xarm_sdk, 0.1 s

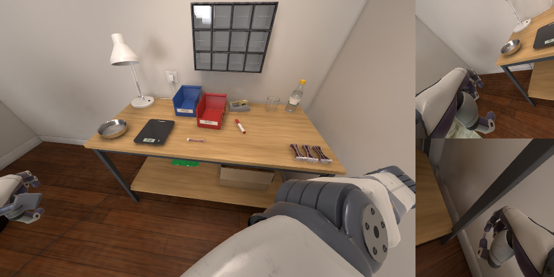R 25 -677 427, -1 -9 -100, -12 -99 9, 7, tips 17 32 107, 18 62 108, 6 45 62, -10 43 56, -22 42 51. L 515 190 908, 34 -2 -94, -94 6 -34, 39, tips 15 -10 115, 15 -84 117, 6 -43 74, -10 -40 66, -21 -39 60. Head -38 42. Camera 115 -52 1262, 58 -46 -67, -62 -78 0
right.set_servo_cartesian([24.6, -676.9, 427.3, 174.9, -0.1, -7.1])
right.set_gripper_position(61)
right.move_thumb(17.3, 31.5, 106.5)
right.move_index(18.0, 62.3, 107.9)
right.move_middle(6.3, 44.6, 62.4)
right.move_ring(-10.3, 43.0, 56.2)
right.move_little(-21.9, 41.6, 51.4)
left.set_servo_cartesian([515.0, 190.4, 908.3, -160.1, 0.0, -93.9])
left.set_gripper_position(347)
left.move_thumb(14.7, -9.6, 115.4)
left.move_index(14.8, -84.4, 116.5)
left.move_middle(5.7, -43.2, 74.1)
left.move_ring(-9.6, -40.3, 66.1)
left.move_little(-21.2, -38.9, 59.9)
head.move(-38.3, 42.2)

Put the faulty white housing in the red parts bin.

right.set_servo_cartesian([24.6, -676.9, 427.4, 174.9, -0.1, -7.1])
right.set_gripper_position(0)
right.move_thumb(17.6, 36.4, 104.5)
right.move_index(19.2, 57.1, 105.4)
right.move_ring(-10.4, 43.3, 56.1)
right.move_little(-21.2, 40.8, 52.1)
left.set_servo_cartesian([515.0, 190.4, 908.4, -160.1, 0.0, -93.8])
left.set_gripper_position(345)
left.move_thumb(14.6, -9.6, 115.4)
left.move_index(15.0, -84.5, 116.9)
left.move_middle(5.7, -43.2, 74.2)
left.move_ring(-9.7, -40.2, 66.2)
left.move_little(-21.0, -38.9, 60.0)
head.move(-38.0, 42.1)
